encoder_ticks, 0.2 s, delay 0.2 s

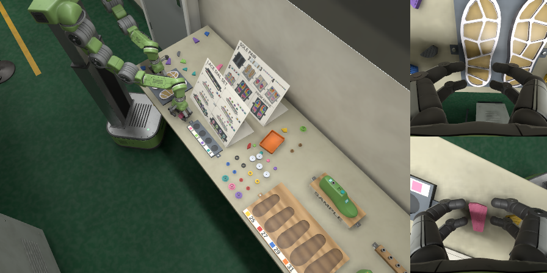R joints 10 16 27 54 31 -123 -128, 554 -331 7, -7 -18 -98, -94 35 0, 40, tips 18 -28 131, 18 28 131, -18 28 131, -18 -28 131. L joints -44 -14 67 52 131 133 -49, 382 -97 67, 0 0 -100, 71 -70 0, 42, tips 18 29 130, 18 -29 130, -18 -29 130, -18 28 131. Torso joints 774. Base. Camera 996 -1274 1593, -15 46 -88, 98 17 -8
2162,2235,2358,2657,2405,648,588,40,18,-28,131,18,28,131,-18,28,131,-18,-28,131,1542,1892,2806,2643,3537,3562,1489,42,18,29,130,18,-29,130,-18,-29,130,-18,28,131,774,0,0,2048

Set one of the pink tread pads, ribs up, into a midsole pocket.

2163,2241,2344,2650,2392,671,577,39,18,-27,131,18,28,131,-18,28,131,-18,-28,131,1543,1894,2804,2641,3538,3562,1490,42,18,28,130,18,-29,130,-18,-29,130,-18,28,130,774,0,0,2048
